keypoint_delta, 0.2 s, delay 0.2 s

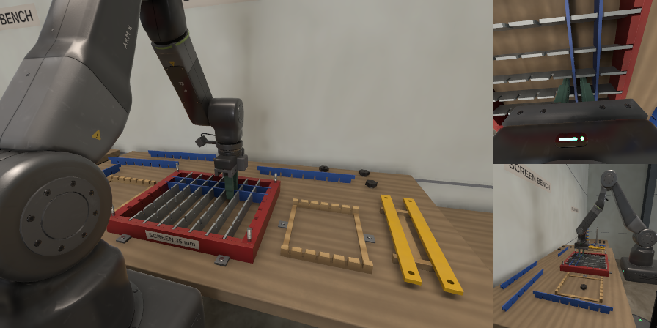R -48 316 593, 0 100 0, 30 0 95, 20. Base. Camera 345, -1 36 93, 100 2 0

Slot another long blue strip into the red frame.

R504464502 B500500500
